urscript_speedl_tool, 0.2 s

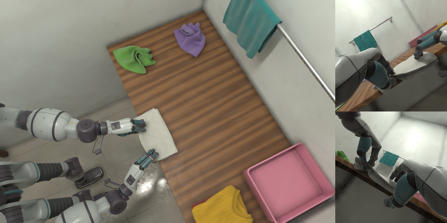R -85 1158 167, 60 46 65, 31 -89 34, 71, tips 21 12 153, 30 103 155, 5 104 154. L -129 1123 301, 63 76 15, -74 64 -19, 5, tips 23 -39 154, 30 -64 155, 6 -65 155. Base. Camera 1148, 0 94 33, 100 0 0

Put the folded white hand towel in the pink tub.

speedl(in_tool([0.000, -0.001, 0.003, -0.13, 0.00, 0.01]), a=5) # right
rq_move(103) # right
set_thumb([0.000, 0.000, 0.000]) # right
set_index([0.000, 0.000, 0.000]) # right
set_middle([0.000, 0.000, 0.000]) # right
speedl(in_tool([0.000, 0.000, 0.000, 0.00, 0.00, 0.00]), a=5) # left
rq_move(255) # left
set_thumb([0.000, 0.000, 0.000]) # left
set_index([0.000, 0.000, 0.000]) # left
set_middle([0.000, 0.000, 0.000]) # left
set_base([0.000, 0.000, 0.00])
